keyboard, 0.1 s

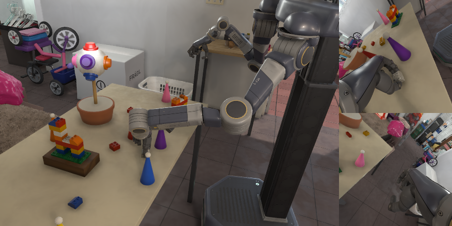R 187 472 1485, 0 100 0, -96 0 28, 26, tips 16 19 107, 16 75 108, 6 44 74, -10 40 66, -21 39 60. L -58 652 844, 0 100 0, 0 0 -100, 26, tips 15 -25 124, 24 -66 125, 6 -66 125, -10 -40 63, -21 -39 57. Base. Camera 1422, 3 49 87, 100 -5 0

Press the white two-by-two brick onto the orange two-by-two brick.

L> r3 x15 index 0 1 0 middle 0 1 -1
